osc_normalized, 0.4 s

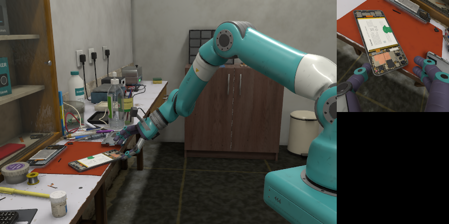R 409 -468 25, 78 -19 -59, 0 -95 31, 68, tips 0 -43 122, 10 40 123, -10 39 123. Camera 592 432 369, -34 -91 -25, -94 35 -1

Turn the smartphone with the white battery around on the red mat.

[0.029, -0.208, -0.001, 0.007, 0.001, -0.202, -0.23, 0.000, 0.010, -0.001, 0.000, 0.000, 0.000, 0.000, 0.000, 0.000]
